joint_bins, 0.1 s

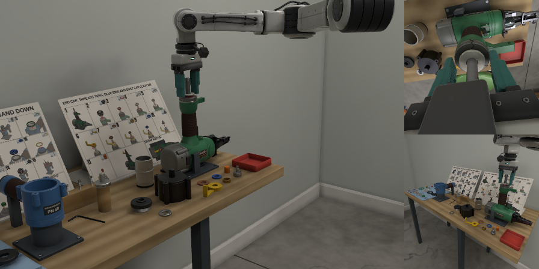R joints 31 82 -87 94 82 -93 49, 906 91 266, 0 1 -100, 23 -97 0, 56. Torso joints 488. Camera -342 912 555, 79 -55 -28, -58 -81 -3

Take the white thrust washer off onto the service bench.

128 128 128 128 128 128 128 43 128
